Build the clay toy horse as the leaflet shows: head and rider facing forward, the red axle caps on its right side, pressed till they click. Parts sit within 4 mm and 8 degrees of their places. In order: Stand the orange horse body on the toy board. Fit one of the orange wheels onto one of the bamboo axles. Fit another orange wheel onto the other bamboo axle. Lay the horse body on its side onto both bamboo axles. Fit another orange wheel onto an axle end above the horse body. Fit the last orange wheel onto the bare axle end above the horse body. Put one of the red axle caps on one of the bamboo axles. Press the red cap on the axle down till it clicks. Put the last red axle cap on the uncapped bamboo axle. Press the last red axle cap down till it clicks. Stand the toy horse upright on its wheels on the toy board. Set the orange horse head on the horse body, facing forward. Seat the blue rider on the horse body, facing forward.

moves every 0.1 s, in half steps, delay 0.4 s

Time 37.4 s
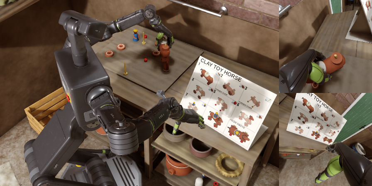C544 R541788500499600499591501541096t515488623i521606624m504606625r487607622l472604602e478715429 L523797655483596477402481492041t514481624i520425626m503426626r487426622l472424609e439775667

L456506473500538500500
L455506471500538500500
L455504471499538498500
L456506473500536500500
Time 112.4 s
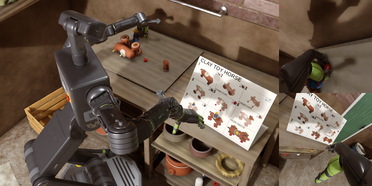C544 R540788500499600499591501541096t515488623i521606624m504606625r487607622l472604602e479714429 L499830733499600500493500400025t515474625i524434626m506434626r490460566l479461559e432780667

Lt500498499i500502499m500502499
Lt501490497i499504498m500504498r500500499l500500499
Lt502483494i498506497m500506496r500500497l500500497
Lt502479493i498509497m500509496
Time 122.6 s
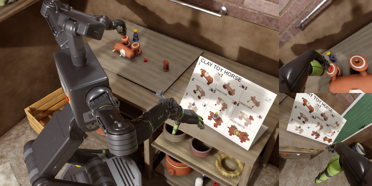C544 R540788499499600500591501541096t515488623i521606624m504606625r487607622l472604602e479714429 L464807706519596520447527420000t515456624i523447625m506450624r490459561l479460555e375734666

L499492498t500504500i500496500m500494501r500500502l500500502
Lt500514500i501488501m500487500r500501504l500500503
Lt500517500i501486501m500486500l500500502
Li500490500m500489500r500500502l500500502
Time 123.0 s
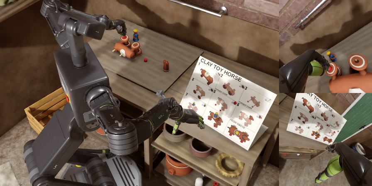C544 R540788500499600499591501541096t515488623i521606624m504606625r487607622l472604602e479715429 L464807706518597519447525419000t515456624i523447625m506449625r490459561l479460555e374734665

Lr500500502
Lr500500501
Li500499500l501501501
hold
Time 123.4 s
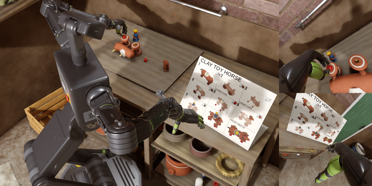C544 R540788500499600499591501541096t515488623i521606624m504606625r487607622l472604602e478714429 L464806706518597518447525419018t515469624i524435626m506436625r490460565l478460558e374733665

hold
L502504499
L504516502
L505520504
L505518504
L504512502
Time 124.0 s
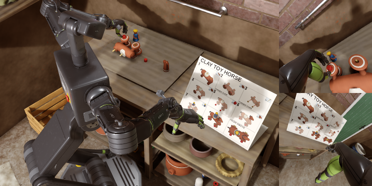C544 R540788500499600499591501541096t515488623i521606624m504606625r487607622l472604602e478714429 L464806706518597518447525419026t515473624i524433626m506433625r490460566l479461560e374733665

hold
L500500500
Lt500495500i500506500m500505500
hold
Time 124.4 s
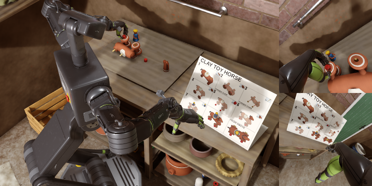C544 R540788500499600499591501541096t515488623i521606624m504606625r487607622l472604602e478714429 L464810706518597518447525419026t515473624i524433626m506433625r490460566l479461560e375735666

Li500506500m500505500
Lt499496500i500501500m500505500
Lt499496500m500503500
Lt500497499i499504499m500502499
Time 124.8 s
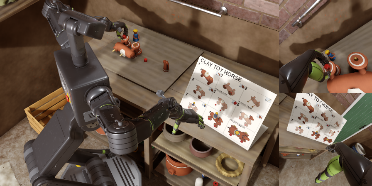C544 R540788500499600499591501541096t515488623i521606624m504606625r487607622l472604602e478714429 L464811707518597518447525419021t515471624i524435626m506435625r490460566l479461560e375736666

Lt501491497i499508498m500505497r500500498l500500498
Lt501488496i499509497m500506497r500500497
Ll501500497
L500494497i499508498m500506498r500500497
L500492497t501488496r500500497l501499497
hold
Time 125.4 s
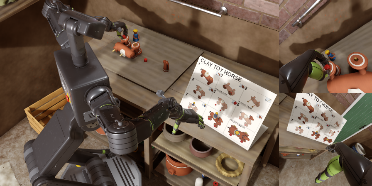C544 R540788500499600499591501541096t515488623i521606624m504606625r487607622l472604602e478714429 L464811707518597518447525419015t515468624i524439626m506439625r490460566l479461559e375736666

Lt502486496i498508497m499507497r500500497l500500498
Lt502484495i498509497m499508497r500500497l500500498
Lt502482494i498510496m499509496l500500498
Lr500499498l500499498
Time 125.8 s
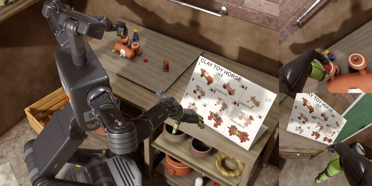C544 R540788500499600499591501541096t515488623i521606624m504606625r487607622l472604602e478714429 L464811706518597518447525419013t515468624i524440626m507439625r490460562l479461556e375736666

L499496498r500499498
Lt501487496i498507498m500506498r500499499
Lt500495499i499502499m500502499r500501500
Lt500501500i500499500m500499500r500501501l500501501
Lt500503500i500497500m500497500
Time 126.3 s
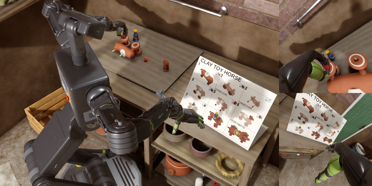C544 R540788500499600499591501541096t515488623i521606624m504606625r487607622l472604602e478714429 L465811706518597518447525419012t515467624i524440625m506440625r490460558l479460553e375736666

Lt500505500i500495500m500495500
Li500496500
Lt500502500
Li500498500r500500503l500500503
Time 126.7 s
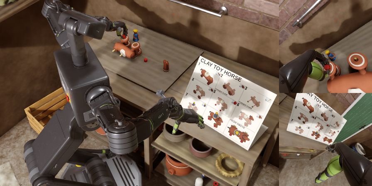C544 R540788500499600499591501541096t515488623i521606624m504606625r487607622l472604602e478714429 L464810706518597518447525419015t515468624i524439626m506439625r491460558l479460552e375735666

L500498500
L500490497r500501503l501501503
L503482493498502501500t500505500i499495500m500495500r499499504l501501503
L513472481498506504500r499499504
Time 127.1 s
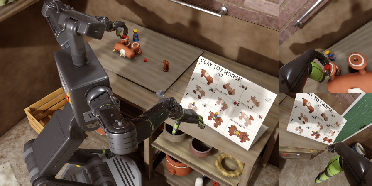C544 R540788500499600499591501541096t515488623i521606624m504606625r487607622l472604602e478714429 L464810706518597518447525419024t515473624i524434626m506434625r491460558l478460553e375735666

L529464465496512505500
L546464452496518508500r500500502l500500502
L563468440494524512500
L568482436494526512500r500500501
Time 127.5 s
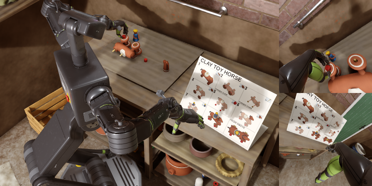C544 R540788500499600499591501541096t515488623i521606624m504606625r487607622l472604602e478714429 L465808705518597518446524420028t515475624i524431626m506431625r490461563l479461557e375734666

L564498439494526512500
L561524441494526512500
L557544446493526510500
L556556447493528510500
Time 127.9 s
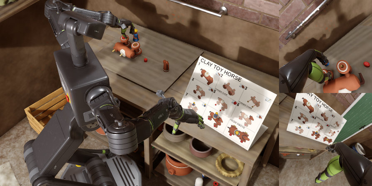C544 R540788500499600499591501541096t515488623i521606624m504606625r487607622l472604602e478714429 L476801694513598512433518428034t515477624i523429626m506429626r490460566l479461559e377737668

L554562449494526512500
L546560454495522511500
L536552464496516508500
L520536480498510504500
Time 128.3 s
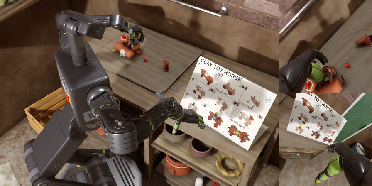C544 R540788500499600499591501541096t515488623i521606624m504606625r487607622l472604602e478714429 L488807681506600504419508442034t515478624i523429626m506429626r490460566l479461560e387758672

L509522491
L500510497
hold
hold
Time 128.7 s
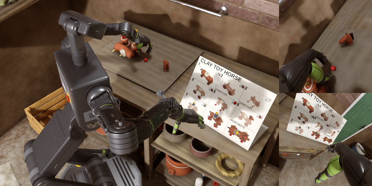C544 R540788500499600499591501541096t515488623i521606624m504606625r487607622l472604602e478714429 L497820672499600500411499455034t515478624i523429626m506429626r490460566l479461560e399774672

hold
hold
L500504500
L500514500
L500526500
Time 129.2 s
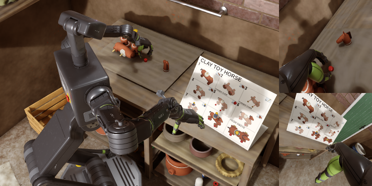C544 R540788500499600499591501541096t515488623i521606624m504606625r487607622l472604602e478714429 L498822671499600500410499456034t515478624i523429626m506429626r490460566l479461560e400776671

L497532500
L497528500
L500518500
L500508500
L500502500
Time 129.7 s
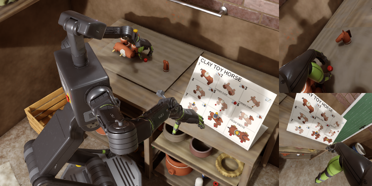C544 R540788500499600499591501541096t515488623i521606624m504606625r487607622l472604602e478714429 L498825671499600500410499456034t515478624i523429626m506429626r490460566l479461560e400778671

hold
Lt500496500i500506500m500505500
hold
Lt500496500i500506500m500505500
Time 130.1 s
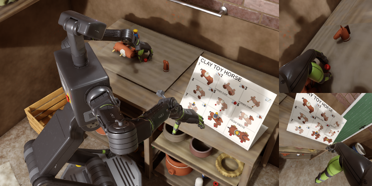C544 R540788500499600499591501541096t515488623i521606624m504606625r487607622l472604602e478714429 L497830671499600500410499456034t515478624i523429626m506429626r490460566l479461560e400779670

Lt500496500i500506500m500506500
Li500506500m500505500
Lt500496501i500506500m500506500
Lt500496500i500506499m500506499
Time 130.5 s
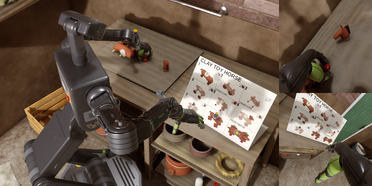C544 R540788500499600499591501541096t515488623i521606624m504606625r487607622l472604602e478714429 L497830671499600500410499456026t515474624i523434626m506433626r490460566l479461560e400779670

Lt500495500i500506500m500506500
Lt500495499i500503499m500502499
Lt501488496i499505498m500504497r500500498l500499498
Lt502481494i498507497m500507496r500500497l501500497
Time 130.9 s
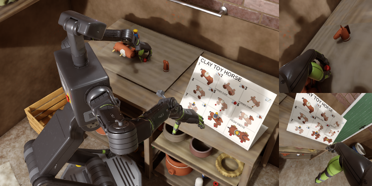C544 R540788500499600499591501541096t515488623i521606624m504606625r487607622l472604602e478714429 L497830671499600500410499456016t515471625i523440626m506439626r490460566l479461560e400779670

Lt502480493i498509497m500509496
Li498510496r500500497l501499497
Lr500500497l501499497
Lm499510496
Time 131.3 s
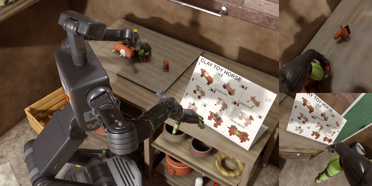C544 R540788500499600499591501541096t515488623i521606624m504606625r487607622l472604602e478714429 L497830671499600500410499456013t515470624i524442626m506440625r490460565l479461559e400779670

Lr500500497l500500498
hold
L500496500r500499497l500500498
L500488500
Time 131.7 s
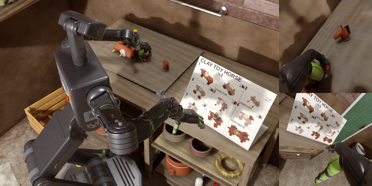C544 R540788500499600499591501541096t515488623i521606624m504606625r487607622l472604602e478714429 L497830671499600500410499456012t515468624i524442625m507440625r490460561l479460555e400779670

L497476500
L491456504502496496500r500499498l500499499
L481438508504492492500
L469426515509486489500
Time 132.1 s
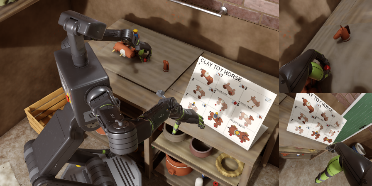C544 R540788500499600499591501541096t515488623i521606624m504606625r487607622l472604602e478714429 L497830671499600500410499456012t515468624i524442625m506441625r490460558l479460553e400779670

L458420523511482485500r499498499l500499499
L450424533513480483500
L449436542513480483500
L454454543511482485500
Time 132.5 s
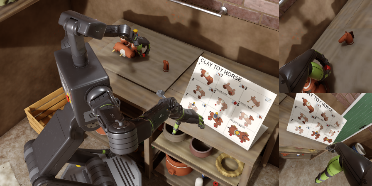C544 R540788500499600499591501541096t515488623i521606624m504606625r487607622l472604602e478714429 L495819673503600503412504452012t515468624i524442625m506441625r490459556l478459551e397774671

L465474537509486486500
L480492527506490491500
L492504513
L499504506
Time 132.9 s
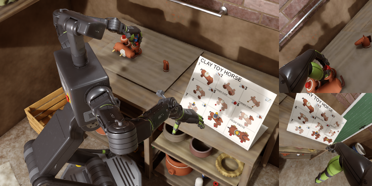C544 R540788500499600499591501541096t515488623i521606624m504606625r487607622l472604602e478714429 L485804681515598514422520441012t516468624i524442625m506441625r490457556l478458551e384754672

hold
hold
hold
hold
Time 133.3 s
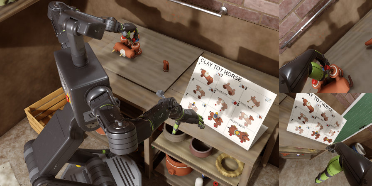C544 R540788500499600499591501541096t515488623i521606624m504606625r487607622l472604602e478714429 L481802686519596518427527437012t516468624i524442625m506441625r490457556l478458551e380741670

L500502500
L501504502
L504508502
L504508502
L501508502
L501510502
